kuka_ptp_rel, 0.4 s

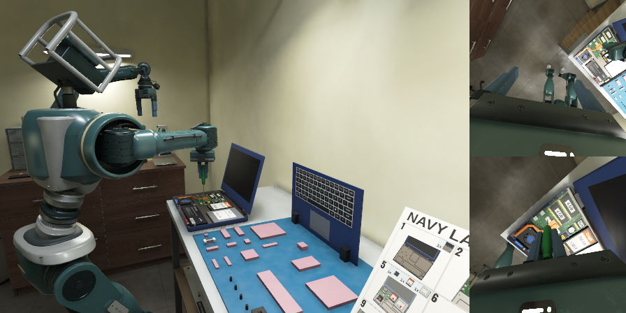R joints 88 8 -93 59 -89 86 16, 565 -31 120, 0 0 -100, 57 -82 0, 17. L joints 142 37 -124 80 -52 99 -146, 472 249 406, 0 0 -100, 0 -100 0, 110. Torso joints 402. Base. Camera -335 -930 490, 77 60 -21, 62 -79 -1

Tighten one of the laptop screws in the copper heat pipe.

R: PTP_REL {A1 -0.19, A2 0.00, A3 0.34, A4 -0.37, A5 -0.16, A6 0.06, A7 -52.32}
R: GRIP(0.5)
